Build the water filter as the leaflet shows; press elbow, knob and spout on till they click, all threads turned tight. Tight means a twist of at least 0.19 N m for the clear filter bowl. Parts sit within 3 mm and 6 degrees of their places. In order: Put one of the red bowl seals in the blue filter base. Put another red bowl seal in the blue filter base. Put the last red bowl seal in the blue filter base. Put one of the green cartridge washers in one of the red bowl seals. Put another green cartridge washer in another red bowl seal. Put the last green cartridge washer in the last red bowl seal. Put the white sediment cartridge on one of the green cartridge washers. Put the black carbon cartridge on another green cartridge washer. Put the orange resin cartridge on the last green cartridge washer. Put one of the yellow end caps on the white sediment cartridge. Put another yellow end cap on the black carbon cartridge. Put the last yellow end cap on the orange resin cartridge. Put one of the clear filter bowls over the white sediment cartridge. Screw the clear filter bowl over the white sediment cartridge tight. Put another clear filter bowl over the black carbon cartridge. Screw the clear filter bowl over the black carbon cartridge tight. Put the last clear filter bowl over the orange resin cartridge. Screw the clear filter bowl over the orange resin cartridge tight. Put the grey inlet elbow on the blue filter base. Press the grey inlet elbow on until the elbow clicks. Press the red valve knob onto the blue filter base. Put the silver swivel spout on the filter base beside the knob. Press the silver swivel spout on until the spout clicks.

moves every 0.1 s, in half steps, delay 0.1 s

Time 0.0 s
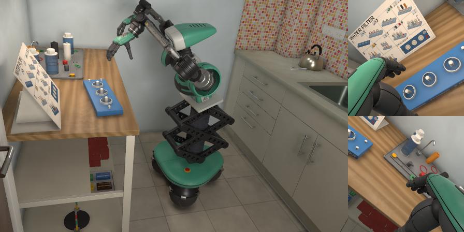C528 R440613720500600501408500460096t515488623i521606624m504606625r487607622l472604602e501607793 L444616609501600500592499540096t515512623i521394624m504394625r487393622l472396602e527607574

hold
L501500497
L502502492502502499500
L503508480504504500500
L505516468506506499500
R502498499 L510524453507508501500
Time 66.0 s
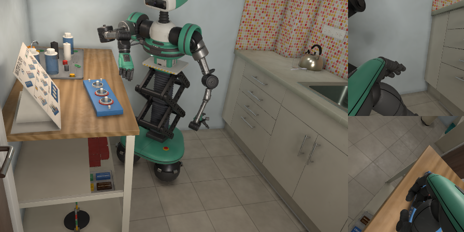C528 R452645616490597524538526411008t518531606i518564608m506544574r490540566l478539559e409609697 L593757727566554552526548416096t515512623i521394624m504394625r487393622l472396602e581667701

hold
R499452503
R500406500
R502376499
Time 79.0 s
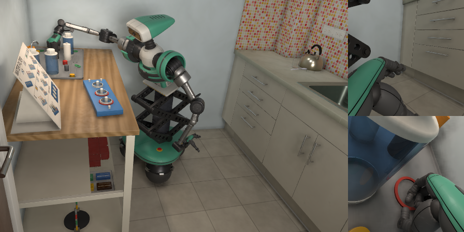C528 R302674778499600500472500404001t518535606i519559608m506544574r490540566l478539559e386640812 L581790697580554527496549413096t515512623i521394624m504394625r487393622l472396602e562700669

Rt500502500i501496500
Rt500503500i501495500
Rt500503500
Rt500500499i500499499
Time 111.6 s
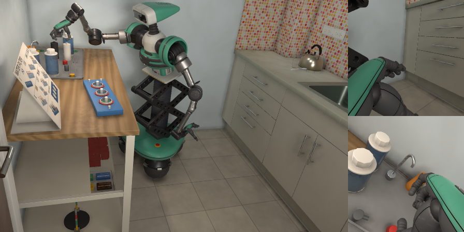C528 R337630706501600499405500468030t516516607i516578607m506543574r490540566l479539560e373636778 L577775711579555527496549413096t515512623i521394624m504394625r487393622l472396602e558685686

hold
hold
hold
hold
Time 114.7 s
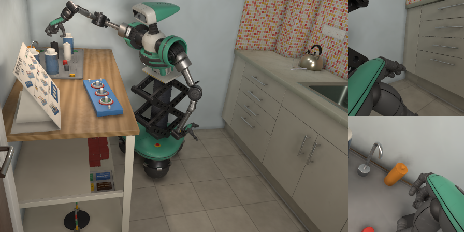C528 R325630721501600498401501484030t516516607i516578607m506543574r490540566l479539560e375609801 L577775711580555527496548413096t515512623i521394624m504394625r487393622l472396602e557685687

R425500583501528502500
R428502584501528502500
R428506584502528499500
R427516582502528499500
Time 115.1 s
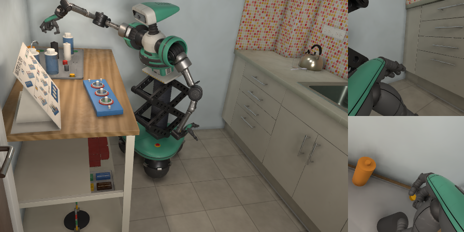C528 R308630740500600499400500505030t516516607i516578607m506543574r490540566l479539560e376610806 L577775711580555527496548413096t515512623i521394624m504394625r487393622l472396602e558685686

R428526580501528502500
R431538578501526502500e500508509
R435548576501522502500
R439556571501520502500
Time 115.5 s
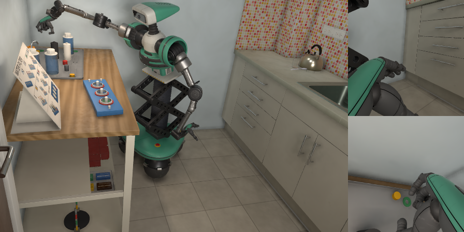C528 R294636756501600499403501524030t516516607i516578607m506543574r490540566l479539560e376612807 L577775711579555527496549413096t515512623i521394624m504394625r487393622l472396602e558685686

R442568567501520502500
R443572562501520502500
R445574561500520500500
R448576559500520500500
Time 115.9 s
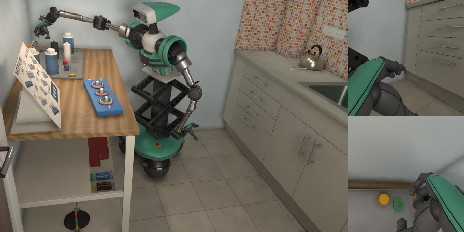C528 R282649769500600500407500537030t516516607i516578607m506543574r490540566l479539560e375616807 L577775711579555527496549413096t515512623i521394624m504394625r487393622l472396602e557685687

R453576554501520502500
R467570535501512502500
R484556516501506502500
R496532505e501504502
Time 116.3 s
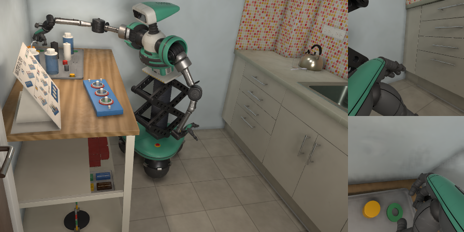C528 R274663779500600500412500547030t516516607i516578607m506543574r490540566l479539560e374620802 L577775711580555527496549413096t515512623i521394624m504394625r487393622l472396602e557685687

hold
hold
hold
hold
hold
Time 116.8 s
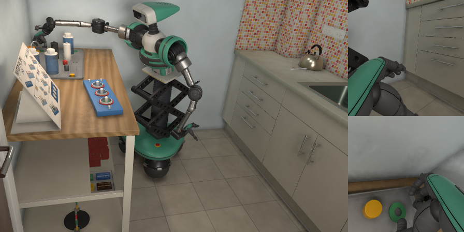C528 R274667779500600500412500547030t516516607i516578607m506543574r490540566l479539560e374621803 L577775711579555527496549413096t515512623i521394624m504394625r487393622l472396602e557685686

R500500500
R502504499
R502508499
R503512498
R503512498
R504512500
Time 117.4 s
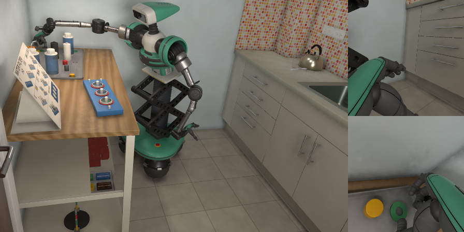C528 R274668779500600500412500548030t516516607i516578607m506543574r490540566l479539560e374621803 L577775711579555527496549413096t515512623i521394624m504394625r487393622l472396602e557685686

R503512501
R503512501
R502512499
R502510499
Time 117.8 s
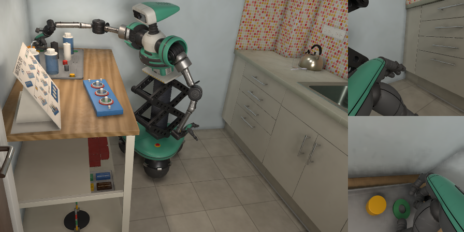C528 R275671779500600500412500547030t516516607i516578607m506543574r490540566l479539560e374622804 L577775711579555527496549413096t515512623i521394624m504394625r487393622l472396602e557685686

R502510499
R503512501
R501512502
R500512500
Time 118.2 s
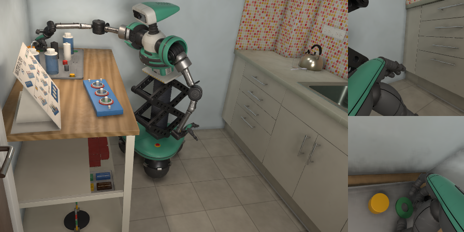C528 R275673779500600500412500548030t516516607i516578607m506543574r490540566l479539560e374623804 L577775711579555527496549413096t515512623i521394624m504394625r487393622l472396602e557685686

R500500500
hold
hold
hold
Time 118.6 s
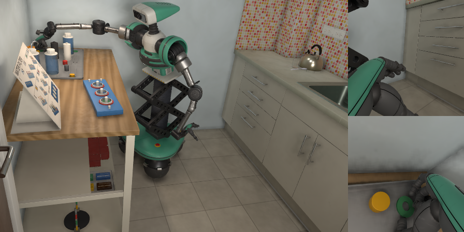C528 R275674779500600500412500547030t516516607i516578607m506543574r490540566l479539560e374623804 L577775711579555527496549413096t515512623i521394624m504394625r487393622l472396602e557685686

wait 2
Rt500501500
Rt500505499i500495500
hold
Rt501505500
R500500500t501503500i501495500
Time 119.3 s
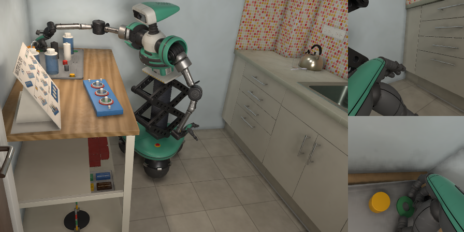C528 R275674779500600500412500548023t516520606i516574607m506543574r490540566l479539560e374623804 L577775711579555527496549413096t515512623i521394624m504394625r487393622l472396602e557685686

hold
Rt501500500i500498500
R500500500499500498500t499500500m500500499l500500499
Rt499502499i500498499m500500497r500500497l501500497
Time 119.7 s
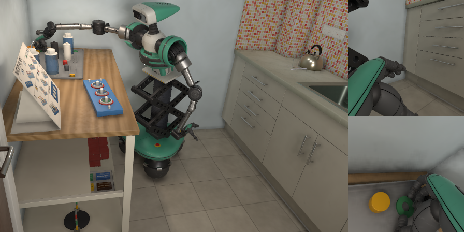C528 R275674779500600500412500548021t517521606i517571607m506543574r490540566l479539560e374623804 L577775711579555527496549413096t515512623i521394624m504394625r487393622l472396602e557685686

hold
Rt501504499i501496499m500500497r500500497
Rm500500497r500500497l501500497
Rm500500497
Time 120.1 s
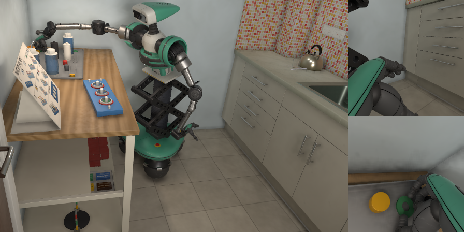C528 R275674779500600500412501548020t517522606i517571607m506544571r490540563l479539557e374624804 L577775711579555527496549413096t515512623i521394624m504394625r487393622l472396602e557685686

Rt500503499m500500497r500500497
Rm500500497r500501497l500501498
hold
Rm500501498
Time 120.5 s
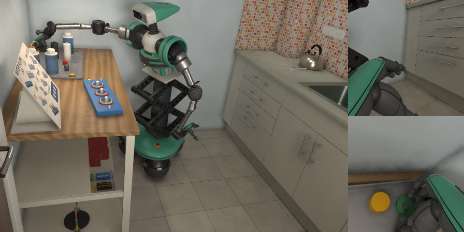C528 R275674779500600500412501548020t517522606i517571607m506544567r490540559l479540554e374623804 L577775711579555527496549413096t515512623i521394624m504394625r487393622l472396602e557685686

Ri500495499m500501498r499501499l500501499
hold
hold
R500494500r500501499
R500482500
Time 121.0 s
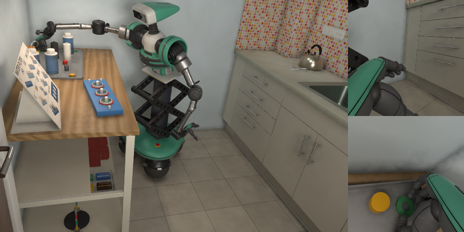C528 R275674779500600500412501547021t517522606i517571607m506545565r490541558l478541553e374623804 L577775711579555527496549413096t515512623i521394624m504394625r487393622l472396602e557685686

R500462500
R500442500t500504499i501496499
R500414500
R500392500
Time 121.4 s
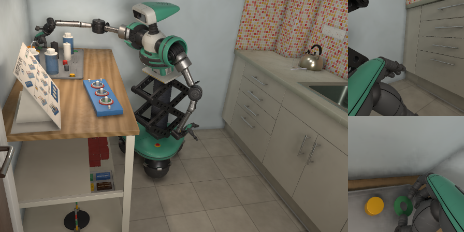C528 R275666779500600500412501547019t517523606i517570608m506545565r490542558l479541552e374622804 L577775711579555527496548413096t515512623i521394624m504394625r487393622l472396602e557685686

R505378497
R512382489
R533408461501490502500e504464503
R555442435501478502500e510478529
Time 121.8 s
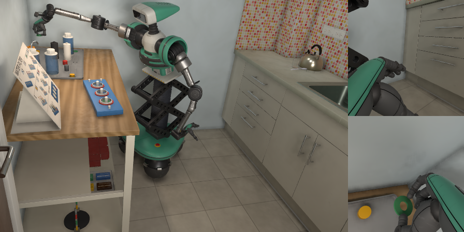C528 R276642777500600499412501547019t517523606i517570608m506545564r490542558l479541552e374614800 L577775711580555527496548413096t515512623i521394624m504394625r487393622l472396602e557685686

R570474417500472500500
R576490411500470500500
R579502405501470497500
R578502403501470497500
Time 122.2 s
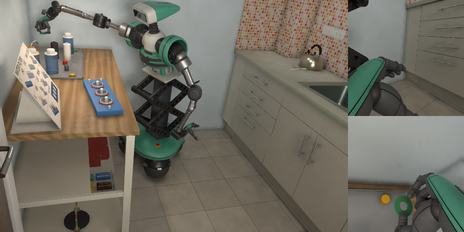C528 R290637761499600500404499529019t517523606i517570608m506545564r490542558l479541552e376612806 L577775711579555527496548413096t515512623i521394624m504394625r487393622l472396602e557685687

R578502403499470498500e500498504
R579504405499470498500e500492500
R580502406499470498500
R581500404499470498500
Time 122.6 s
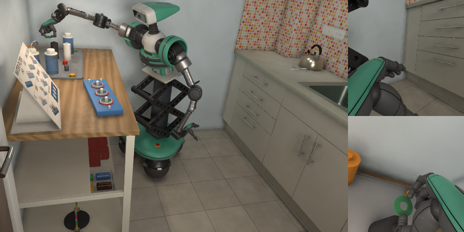C528 R304637744500600500401500512019t517523606i517570608m506545564r490542558l479541552e376612807 L577775711579555527496549413096t515512623i521394624m504394625r487393622l472396602e557685687

R579502405499472498500
R579502405499472498500
R580502406499470498500e494490469
R580500406500470500500e495486459
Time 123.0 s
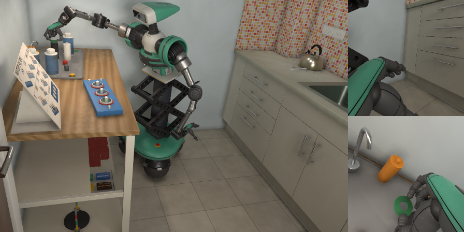C528 R321638722500600500401500489019t517523606i517570608m506545564r490542558l479541552e375612803 L577775711579555527496549413096t515512623i521394624m504394625r487393622l472396602e557685686

R579500407500470500500e495488455
R579500405499470498500e496488447
R578500406499470498500
R579500407499472498500
